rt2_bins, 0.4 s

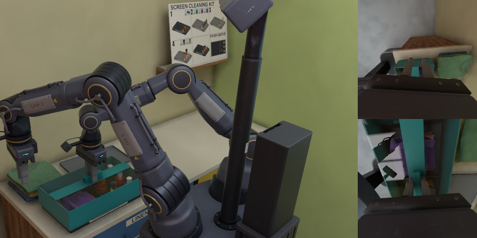R 399 214 109, 0 0 -100, 100 1 0, 18. L 421 437 192, 0 0 -100, 99 -17 0, 24. Base. Camera -550 848 854, 61 -68 -41, -72 -69 7

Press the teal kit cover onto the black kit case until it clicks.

0 128 128 119 128 128 128 255 128 128 128 128 128 128 200 128 128 128
